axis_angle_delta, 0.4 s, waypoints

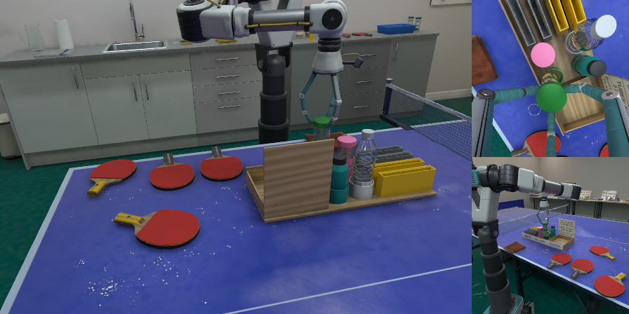R 508 -202 207, -1 0 -100, 30 -96 0, 48, tips 0 -28 197, 27 17 199, -26 17 198. Base. Camera 1212 -918 576, -78 45 -44, 52 85 -4

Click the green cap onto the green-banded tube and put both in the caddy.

position: 1.2 -0.8 -0.6; rotation: -0.01 0.01 1.00 2.9; gripper: 3.3; thumb: 0.0 3.7 -1.3; index: -5.0 -3.0 -2.4; middle: 4.7 -3.0 -2.3
base: 0.0 0.0 0.0
